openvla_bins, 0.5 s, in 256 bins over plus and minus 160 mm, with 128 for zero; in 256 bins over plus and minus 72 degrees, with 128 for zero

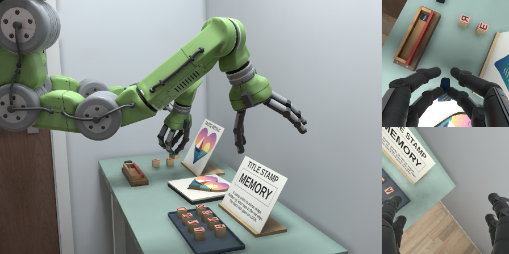R 181 17 1102, 46 81 37, 87 -31 -39, 126, tips 18 -74 147, 18 74 147, -18 74 147, -18 -74 147. L -67 71 1683, -23 85 48, 76 -15 63, 13, tips 18 15 147, 18 -14 146, -18 -10 148, -18 10 148. Base. Camera 1337, -2 -98 -21

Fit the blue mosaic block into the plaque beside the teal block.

128 128 128 128 128 128 255 128 128 128 128 128 128 128 128 128 128 128 128 170 162 50 129 81 121 27 128 128 128 128 128 128 128 128 128 128 128 128 128 128 128
